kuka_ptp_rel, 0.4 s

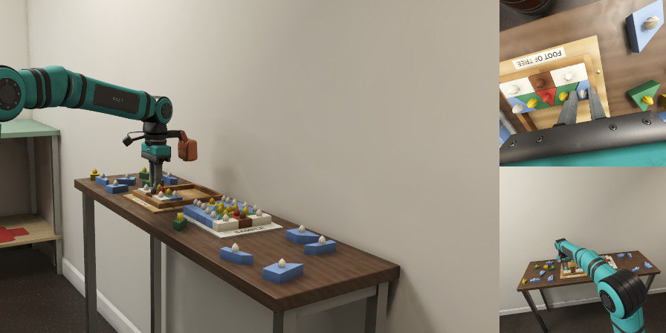R joints -38 17 85 0 78 25, 668 469 44, 0 -1 -100, -22 98 -1, 21. Camera 312 -1240 437, 35 92 -19, 93 -36 3

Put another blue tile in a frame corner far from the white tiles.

PTP_REL {A1 0.15, A2 -0.18, A3 -1.82, A4 0.01, A5 1.99, A6 -0.16}
GRIP(28.8)
